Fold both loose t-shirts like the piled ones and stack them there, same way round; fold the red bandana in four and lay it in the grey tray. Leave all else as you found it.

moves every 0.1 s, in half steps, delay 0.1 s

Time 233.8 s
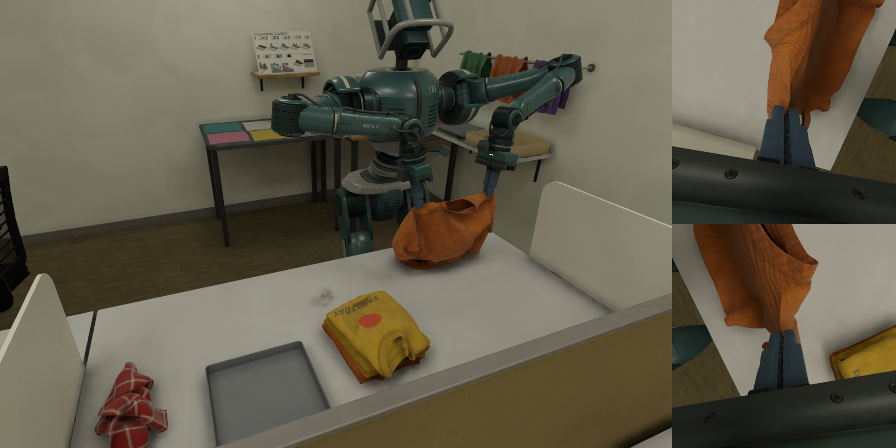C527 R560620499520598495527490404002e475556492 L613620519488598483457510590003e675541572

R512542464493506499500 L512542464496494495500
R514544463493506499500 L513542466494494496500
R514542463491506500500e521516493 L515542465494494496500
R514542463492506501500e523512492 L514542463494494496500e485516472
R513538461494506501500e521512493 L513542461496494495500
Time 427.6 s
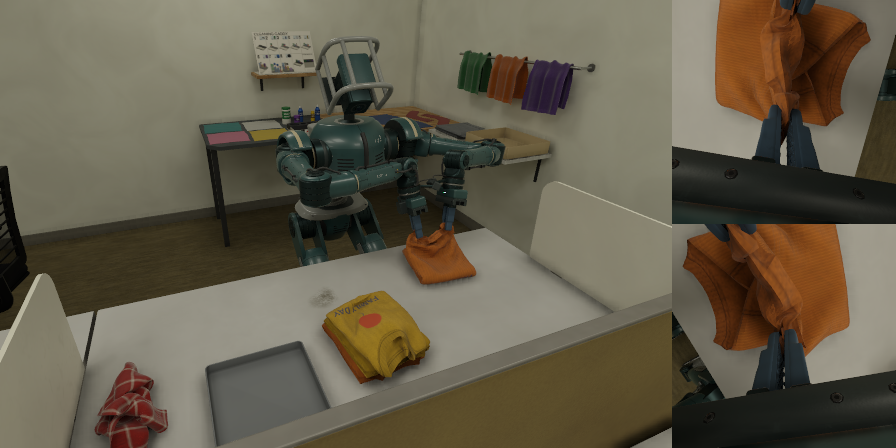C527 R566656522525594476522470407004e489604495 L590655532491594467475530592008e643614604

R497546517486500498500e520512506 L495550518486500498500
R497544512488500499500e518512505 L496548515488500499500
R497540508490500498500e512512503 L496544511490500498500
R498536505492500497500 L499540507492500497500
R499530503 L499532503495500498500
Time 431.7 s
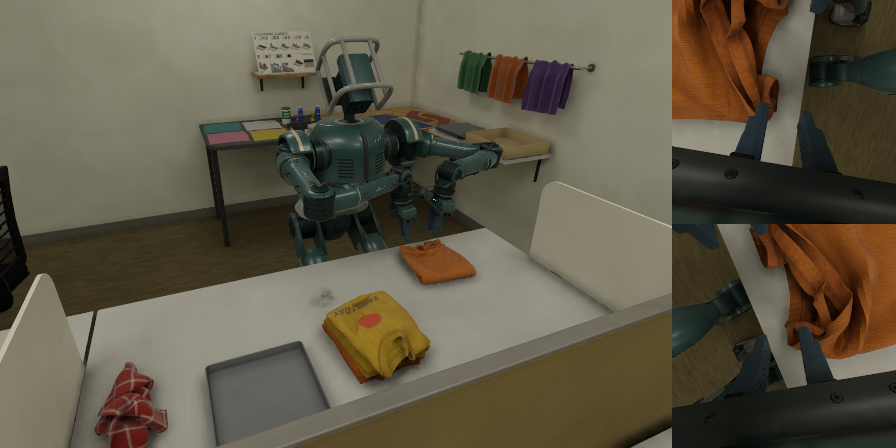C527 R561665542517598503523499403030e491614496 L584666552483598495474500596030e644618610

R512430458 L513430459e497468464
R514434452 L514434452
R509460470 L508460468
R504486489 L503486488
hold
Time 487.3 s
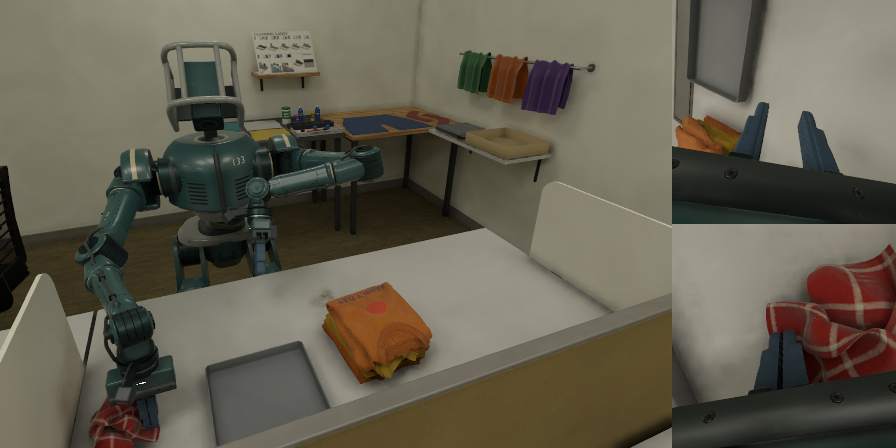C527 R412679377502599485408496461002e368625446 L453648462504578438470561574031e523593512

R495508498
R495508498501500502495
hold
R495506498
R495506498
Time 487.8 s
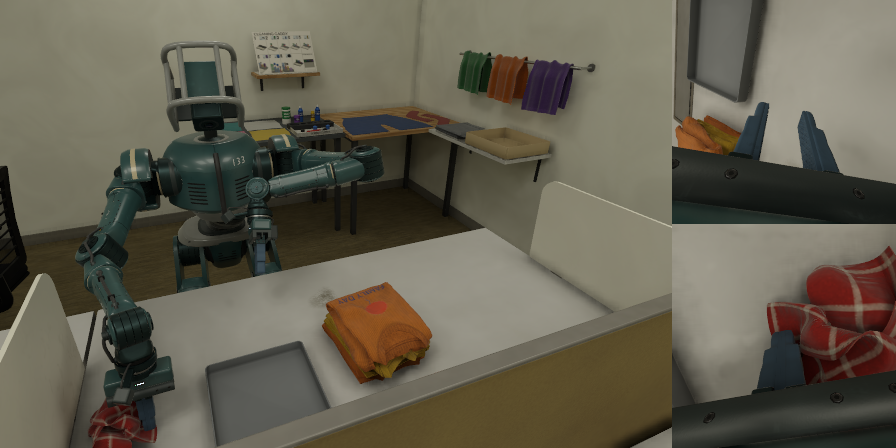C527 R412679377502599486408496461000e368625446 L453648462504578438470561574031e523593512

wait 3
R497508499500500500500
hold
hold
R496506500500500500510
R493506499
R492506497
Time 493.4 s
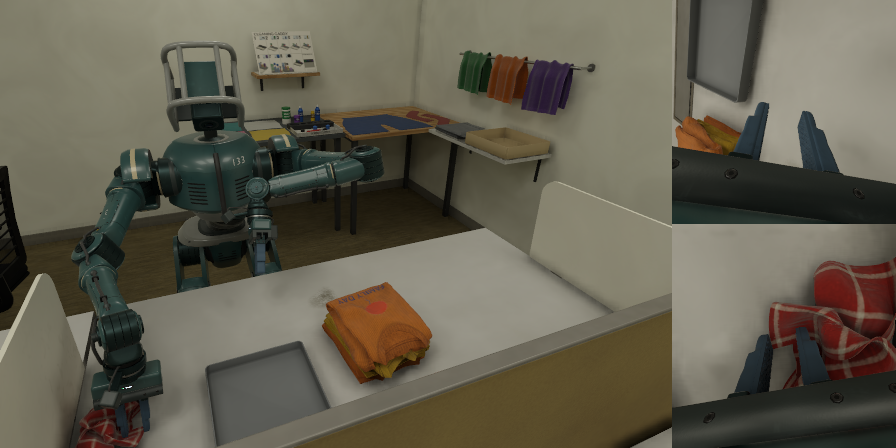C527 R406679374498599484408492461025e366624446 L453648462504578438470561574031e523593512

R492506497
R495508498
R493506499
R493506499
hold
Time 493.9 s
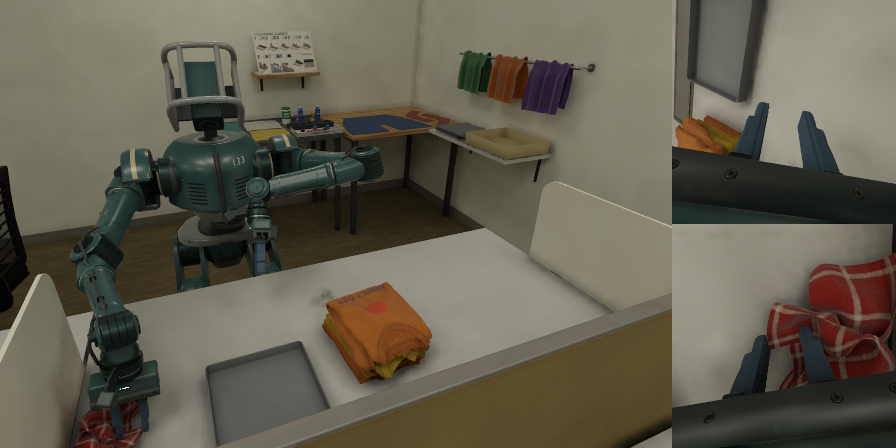C527 R405678374499599484408492461031e365624446 L453648462504578438470561574031e523593512

hold
R497504499
R498500496
R499498494504500498500
R500498491506502495500
R501500493
hold
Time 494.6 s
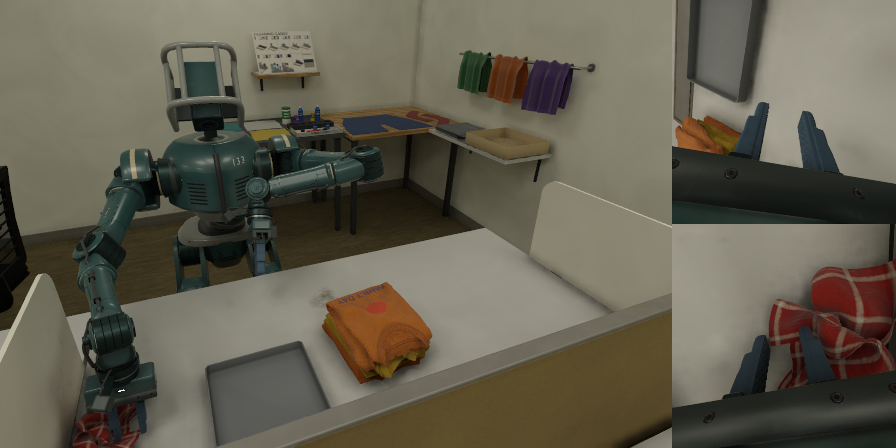C527 R404678373500599487408495461031e368623446 L453648462504578438470560574031e523593512

hold
hold
hold
R500502500503498497500
R500504500506498493500
R500506500506498493500
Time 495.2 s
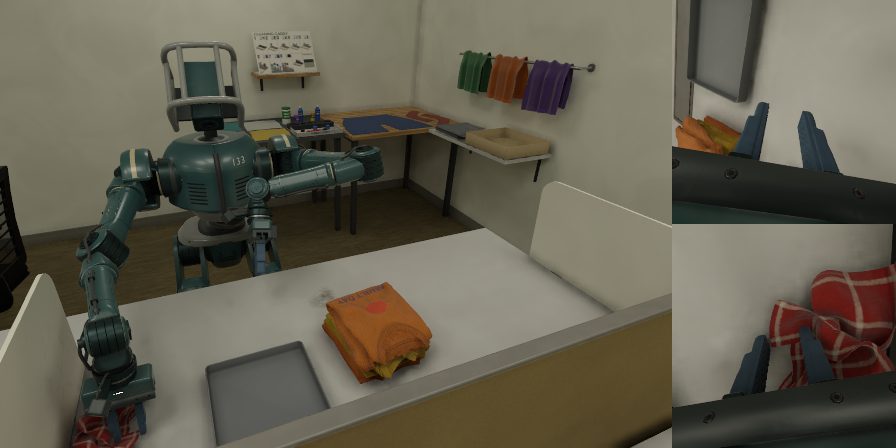C527 R405679372502599488408497461031e369622446 L453648462504578438470561574031e523593512

R500508500
hold
hold
R499506503503500501500
R497508508504500500500
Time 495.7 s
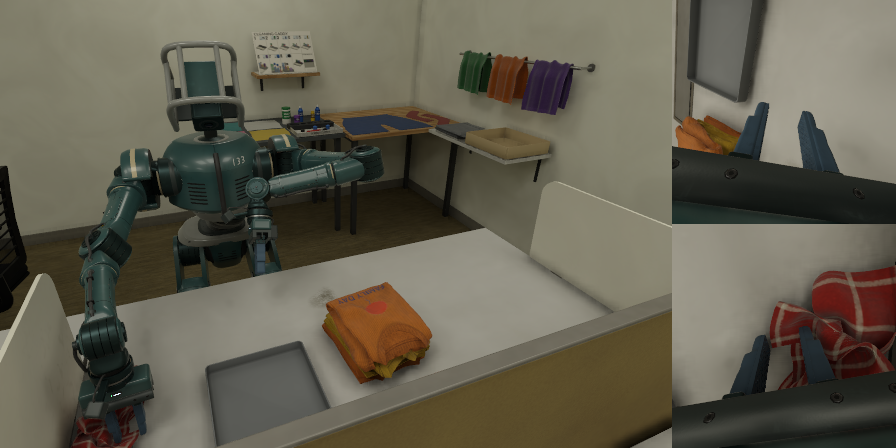C527 R405679372504599490408500460031e371621446 L453648462504578438470561574031e523593512

R497508512506500499500
R496508515507500501500
R497508517507500501500
R497508517507500501500
R494508516507500501497
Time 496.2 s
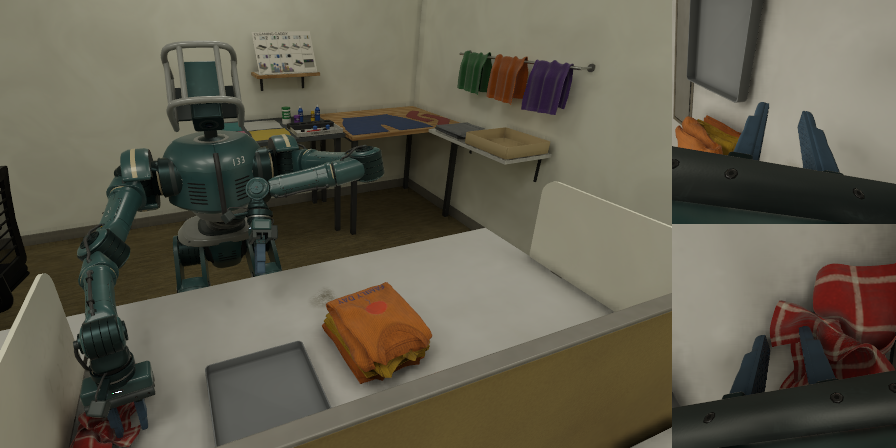C527 R404679375503600494409501460031e370622446 L453648462504578438470561574031e523593512

R494508516507500501500
R494508516509500500497
R491508515
R494508511506502499500
R494508507504502500500
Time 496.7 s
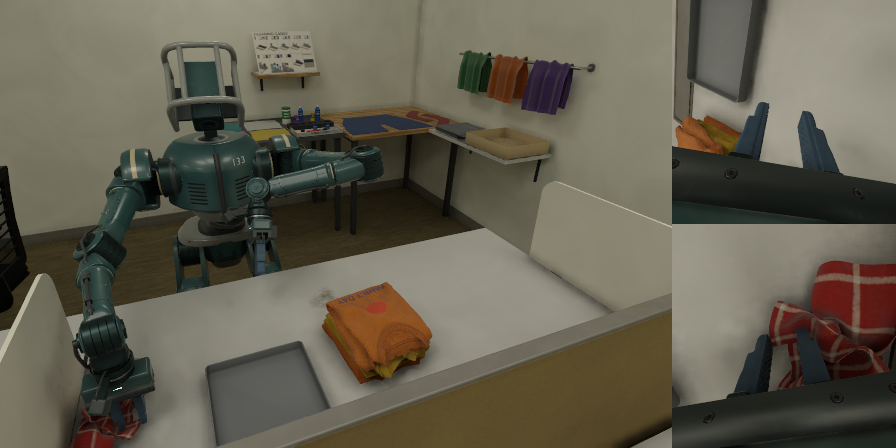C527 R403679378502600499409502459026e367623446 L453648462504578438470561574031e523593512

hold
hold
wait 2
R499508503501500502500
R498508501500502504500
R498508501499502507500
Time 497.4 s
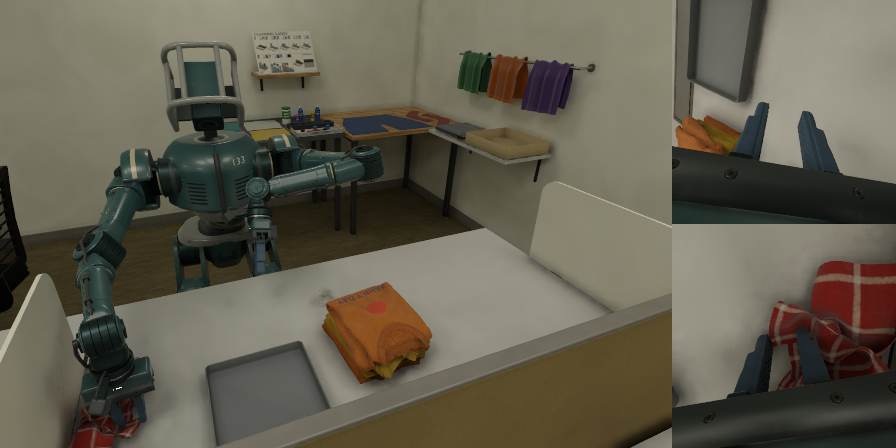C527 R403679379501600500408501460026e367623446 L453648462504578438470561574031e523593512

hold
hold
R498508501
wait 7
R498508501502500499496
R496508502
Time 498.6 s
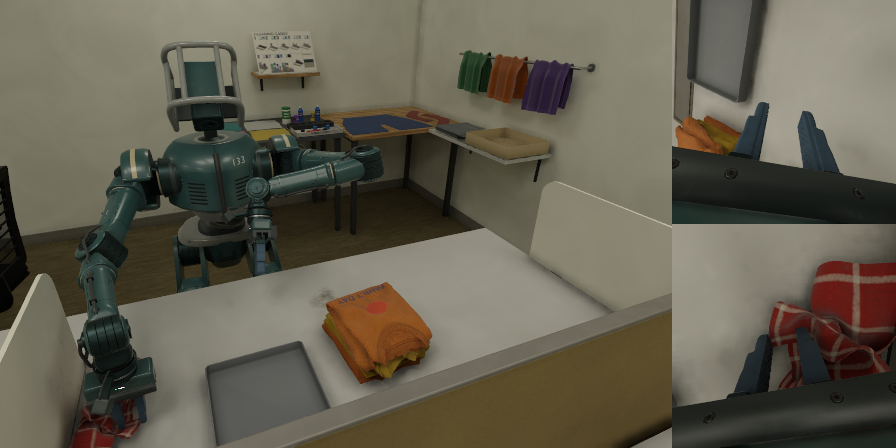C527 R403679379498600499408498460026e368623446 L453648462504578438470561574031e523593512

R496508502502500499496
R496508500
R496508500502500499497
R496508500
R496508500500500500497
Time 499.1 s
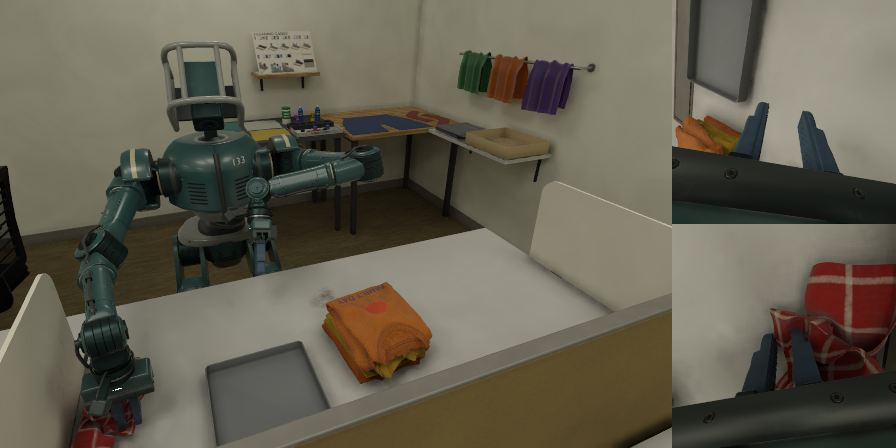C527 R402679379499600500408499460016e368622446 L453648462504578438470561574031e523593512

hold
hold
hold
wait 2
R496508500502502495497
R496508500504502489500
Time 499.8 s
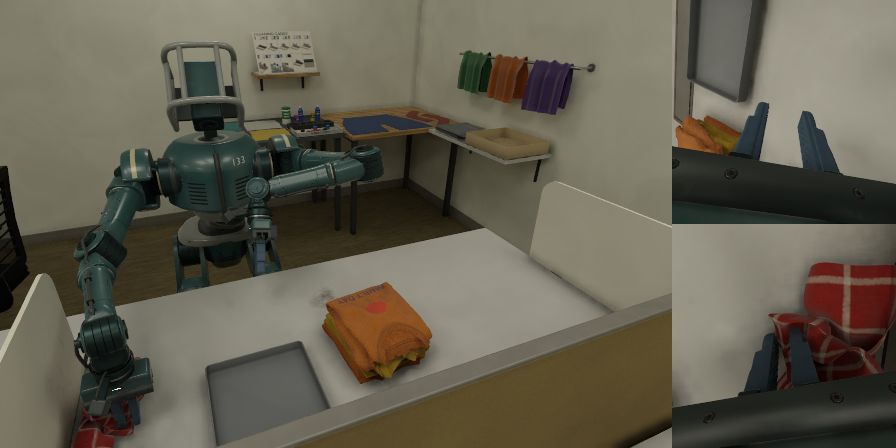C527 R401679379499600500408499460013e368623446 L453648462504578438470561574031e523593512

R496506500507502486497
R496508500508500488500
R495508498505500491497
R495508498
R495504498
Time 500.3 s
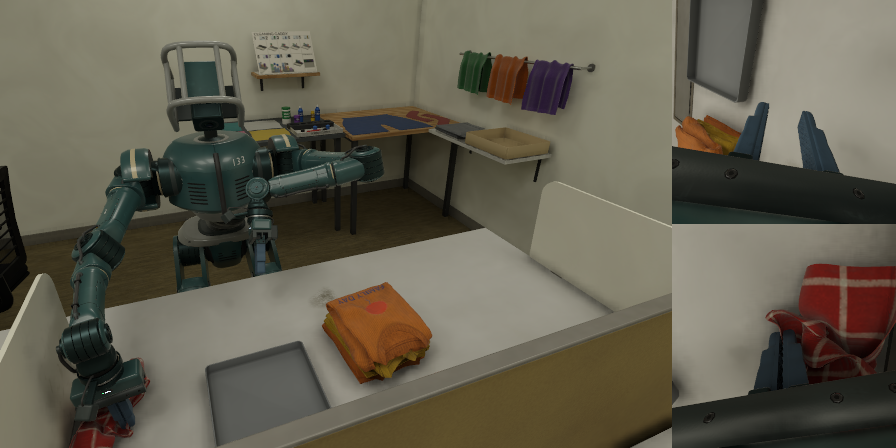C527 R401679378508600504408509461002e367622445 L453648462504578438470561574031e523593512

R495506498
R495506498
hold
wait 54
R498502501 L500498500
R498494501e498490501 L500490500e500488500
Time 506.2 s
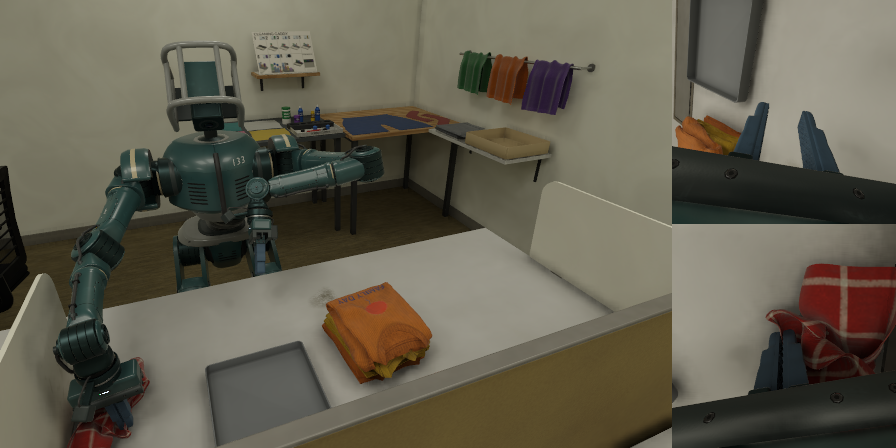C527 R400679378508600504408509461002e367622445 L453648462504578438470561574031e523593512

R498482501e500476500 L500476500e500474500
R500466500e503462501 L500464500e499464498
R500454500e500456500 L500456500e500456500
R500446500e497452499 L500446500e501450502
R500444500e497450499 L500444500e501450502
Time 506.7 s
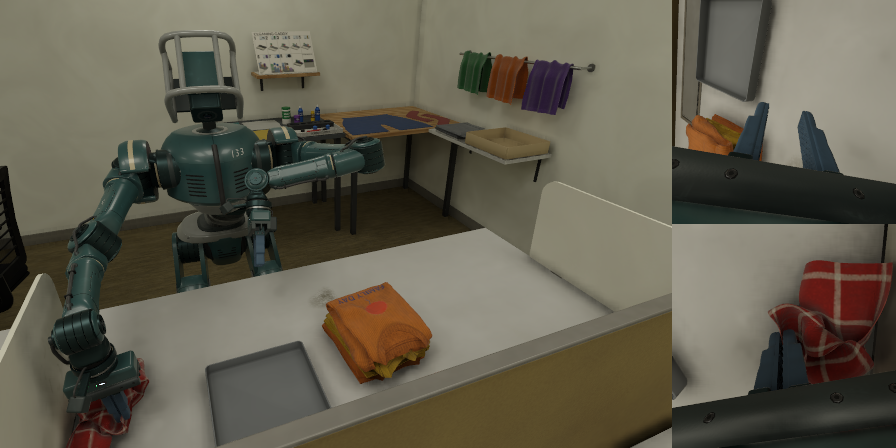C527 R400672378508600504408509461002e366615445 L453641462504578438470561574031e523585512

R500448500e499452498 L500448500e500452500
R500454500e500454500 L500456500e500454500
R500454500e500454500 L500454500e500452500
R500454500e500454500 L500456500e500454500
R500456500e500456500 L500456500e500456500
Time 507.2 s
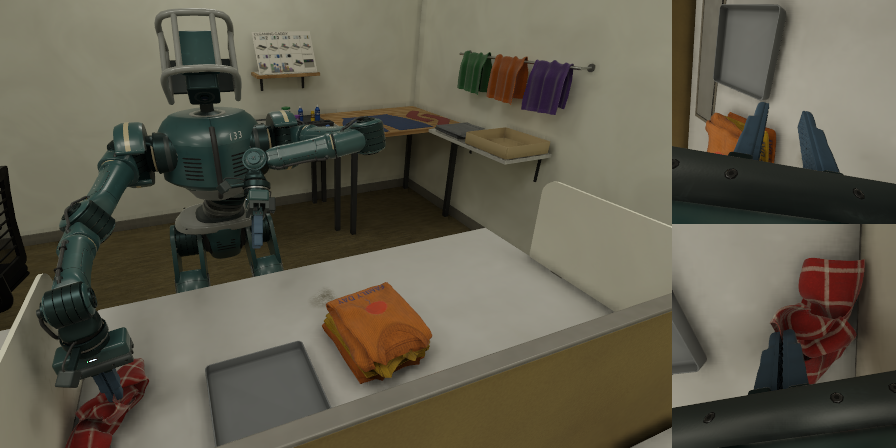C527 R400658378508600504408509461002e366602445 L453627462504578438470560574031e523572512

R500460500e500458500 L500460500e499458498
R500456500e500456500 L500454500e500456500
R500454500e500454500 L500454500e500456500
R500454500e500454500 L500456500e500456500
R500456500e500456500 L500458500e500456500
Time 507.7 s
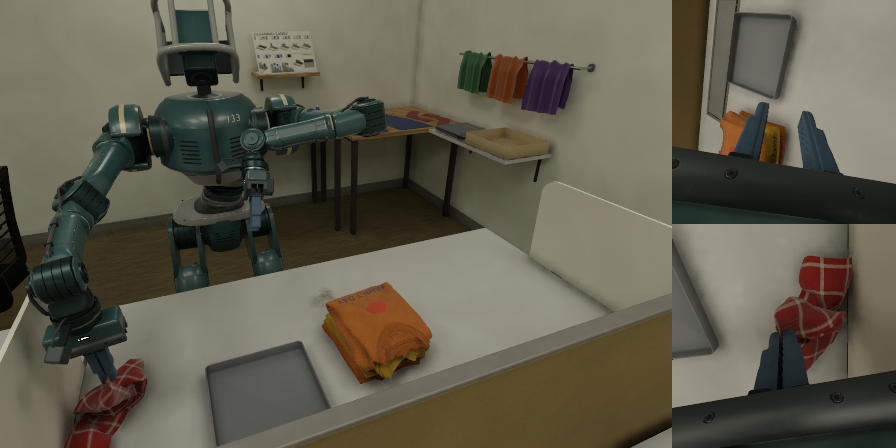C527 R400646378508600504408509461002e366590445 L453615462504578438470560574031e523560512

R500460500e500458500 L500460500e499458498
R500468500e503460501 L500468500e498462496
R500482500e504472500 L500482500e498476496
hold
hold
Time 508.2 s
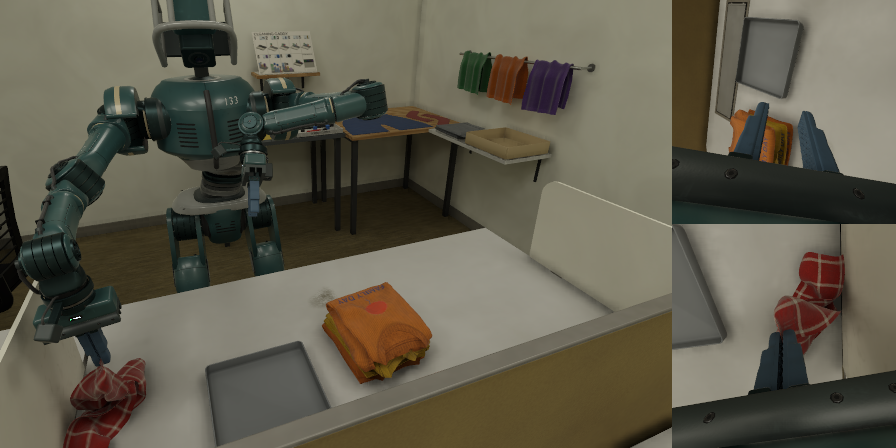C527 R400637378508600504408509461002e366580445 L453606462504578438470561574031e523550512

hold
hold
L500498500
hold
hold
hold
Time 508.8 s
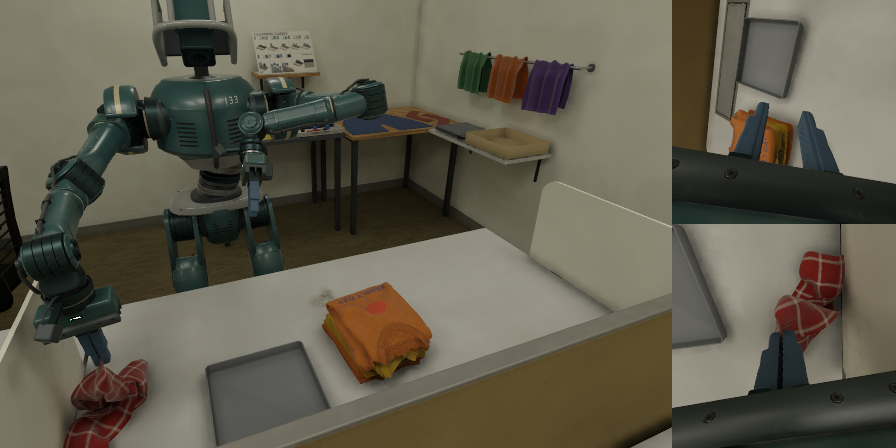C527 R400637378508600504408509461002e366580445 L453606462504578438470560574031e523550512

R504488509498494501500 L503502501500502504500
R506474519495486502500 L505504502502504510503
R509462529491480504500 L509508505503504516500
R510454537489476505500 L509512505504506520500
R512450541487472506500 L511512504504506520500
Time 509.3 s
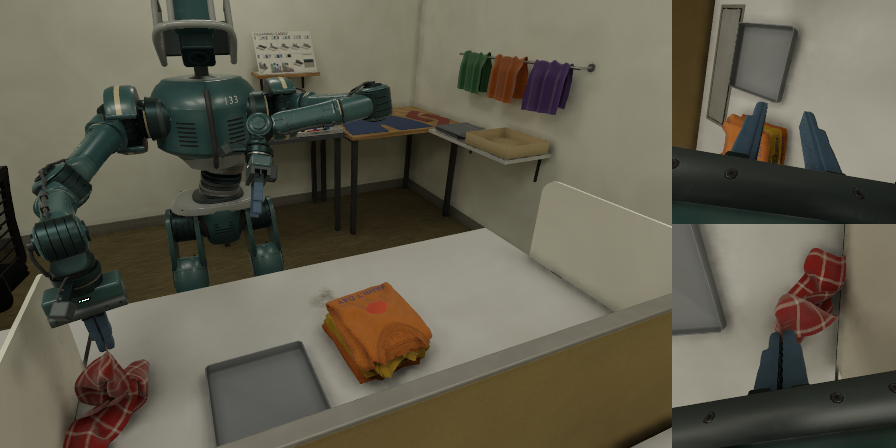C527 R401631382506600499413505451002e359582445 L455607463496579439467557575034e527552516

R512450541487472506500 L511512504503506521500
R511450539487472506500 L509512505503506521500
R511450539487472506500 L509512505505506522504
R509450540487472506500 L508512503505506522500
R510450542487472506500 L508512503503508523500
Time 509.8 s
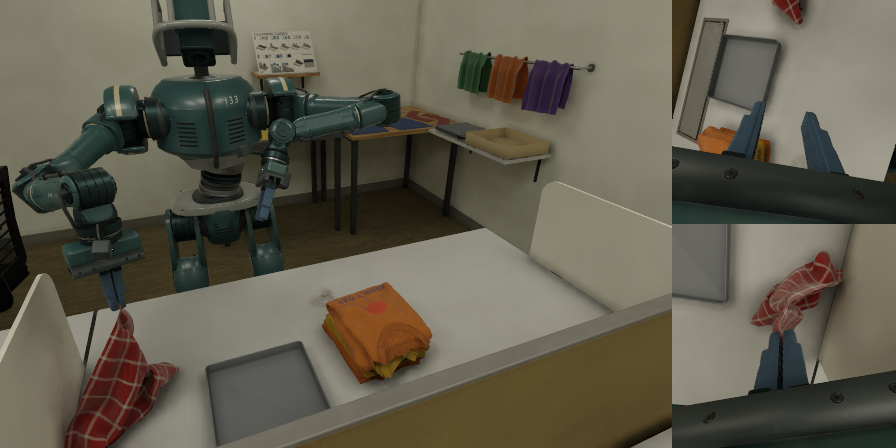C527 R404617393502599487429493430002e348583446 L457610464477579443461547580038e535559529

R509450540487472506500 L506512504503508521500
R507450541487472506500e475470498 L506514504504506520503
R507450541489472505500e472456497 L505514502505506522500
R505452541489474505500e475454498 L505514502505506522500
R507452541487474506500e476452500 L505512502503506521500
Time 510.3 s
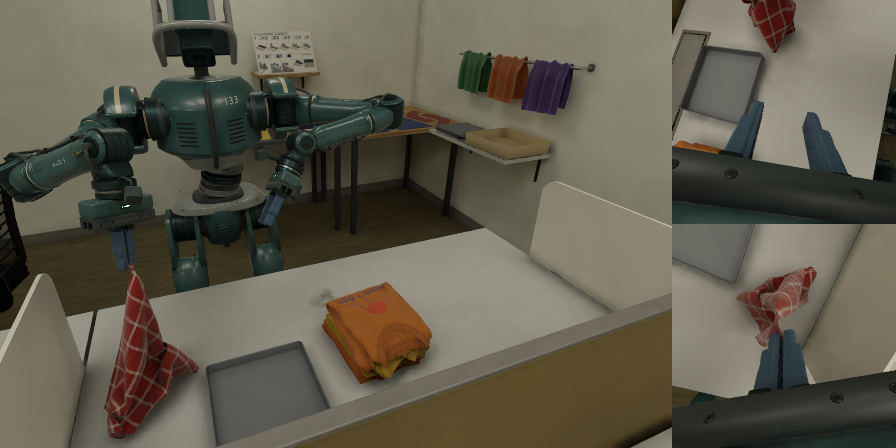C527 R406605403502597476447481417002e341577446 L459614465460575447459537583041e539564540

R505452541487472506500e483458501 L504514505503508521504
R505450541488472508500e481454502 L504514505505508522500
R505450541487472506500e484452503 L505512502505506522500e501510513
R503454542487472506500e481450506 L504514500505506522500
R504452544487472506500e485454506 L504510500503506521504
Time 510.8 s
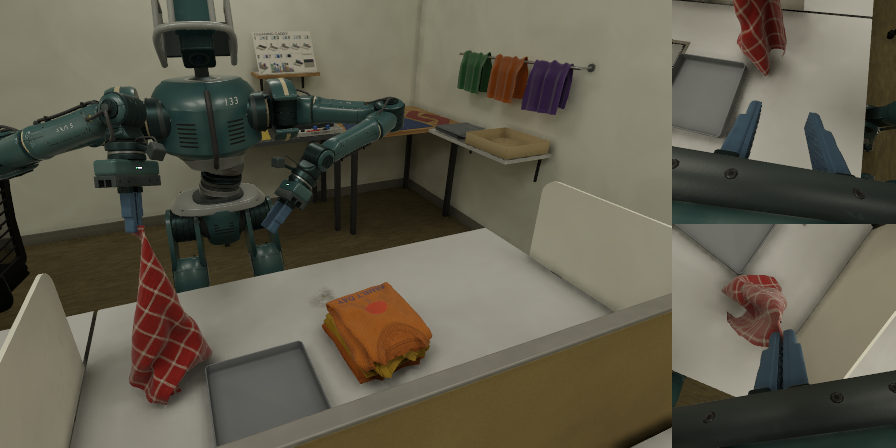C527 R408592414504594465471468410002e336565446 L460618466443567453458525587045e541567546

R504452544487472506500e490458507 L503514503503506521500
R504452544488472508500e491454509 L505514502503508521500
R504450544487472506500e489458509 L504512500503508523500
R502452545487472506500e491468509 L503512501503506523503
R501452546487472506500e490458513 L503514501503506523500
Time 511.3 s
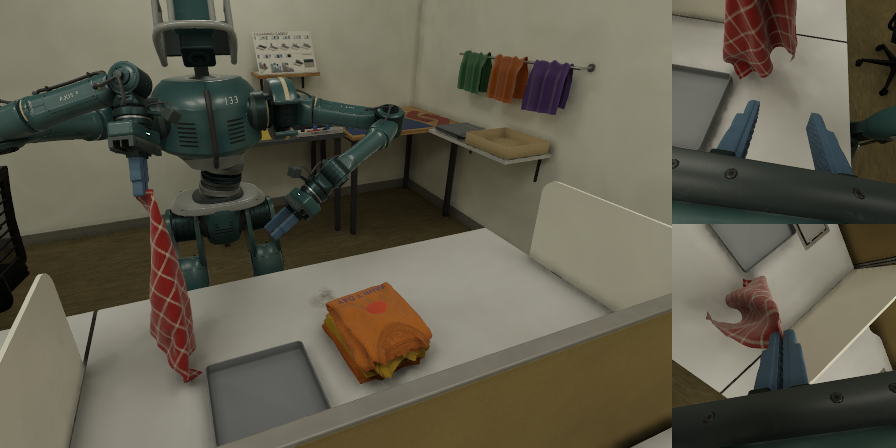C527 R409577427511588454499454411002e332553449 L462621466427555460460513591052e541572549

R502452545487474506500e493454514 L503514501504508520500
R503454547487474506500e494464511 L502514499504508520500
R501456546487472506500 L502514499503506521503
R499462538489476505500 L500512500502504519500
R500472529494484505500e496474511 L500508500501504513500
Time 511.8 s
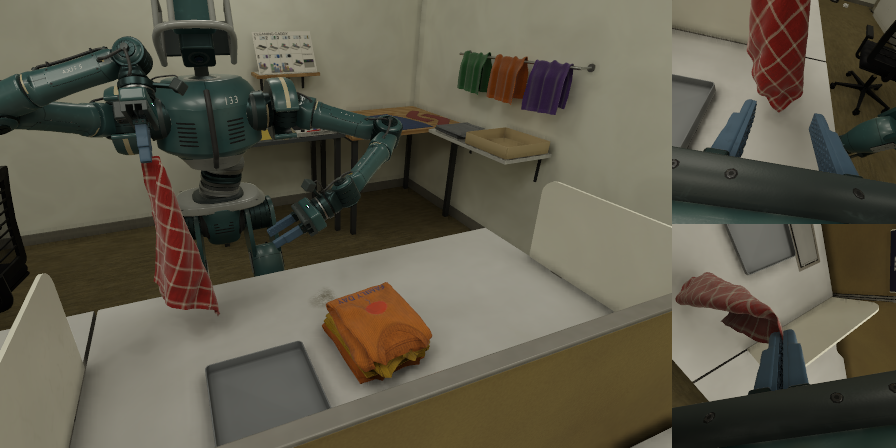C527 R409565439519583447523444421002e330543452 L463625466415541466464503593055e540581550

R502484514496492502500e497480508 L500504500501502506500
hold
R500502500
hold
R500500500
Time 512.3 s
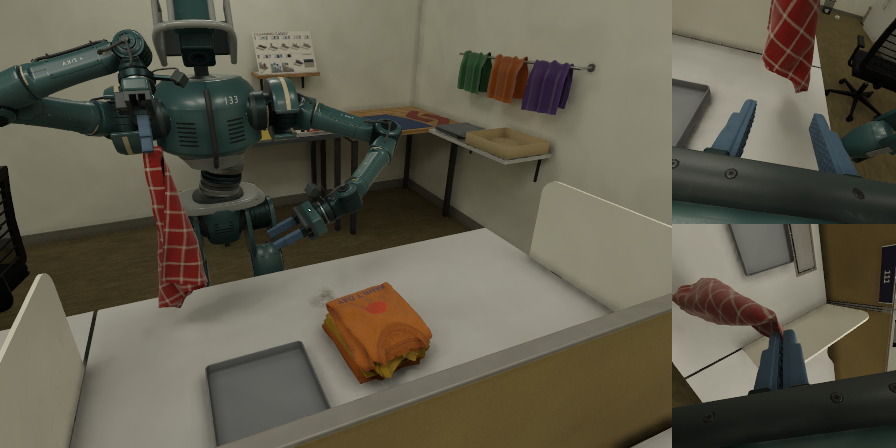C527 R410562442520582446528442423002e329540453 L462626466413537467465501594055e539584549

hold
hold
hold
hold
hold
